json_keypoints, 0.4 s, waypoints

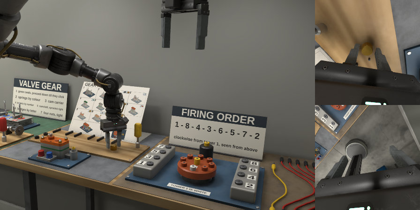R 499 -389 486, 0 0 -100, 0 -100 0, 110. L 626 175 25, 0 0 -100, -99 12 0, 42. Camera 36 -891 484, 60 77 -22, 79 -61 3
{"right": {"points": [499.4, -389.2, 605.7, 499.3, -324.1, 485.8, 499.3, -454.1, 485.7]}, "left": {"points": [625.8, 174.7, 144.7, 595.0, 178.4, 24.8, 656.3, 171.1, 24.7]}}

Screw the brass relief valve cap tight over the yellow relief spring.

{"right": {"points": [499.2, -389.1, 605.8, 499.2, -324.1, 485.9, 499.1, -454.1, 485.8]}, "left": {"points": [625.9, 174.7, 139.2, 615.2, 176.0, 19.2, 636.8, 173.4, 19.2]}}
